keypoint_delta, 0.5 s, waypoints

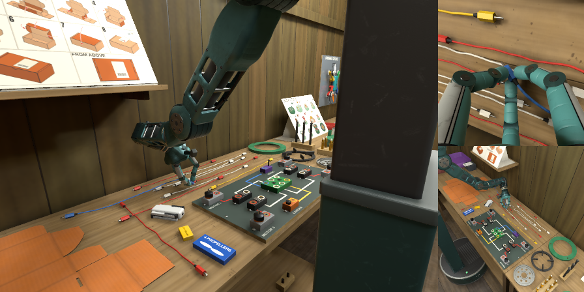R -125 361 838, 31 94 13, -87 33 -37, 10, tips 0 -13 151, 12 7 152, -11 7 152. Base. Camera 396, -1 27 96, 100 3 0

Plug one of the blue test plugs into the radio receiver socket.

R500475500493504496509497503t500508496i484491490m515492491 B500500500
